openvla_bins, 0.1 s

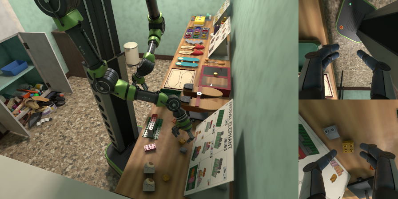R 188 212 984, 8 75 66, -73 -41 55, 56, tips 0 -37 145, 12 36 146, -12 36 147. L -64 -51 1240, 8 75 66, -92 -20 33, 43, tips 0 30 146, 12 -30 147, -12 -30 147. Base. Camera 869, -8 -75 -66

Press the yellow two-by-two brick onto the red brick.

127 131 130 128 129 129 94 128 128 128 128 128 128 128 128 128 128 128 128 128 128 128 86 128 128 128 128 128 128 128 128 128 128 128 128
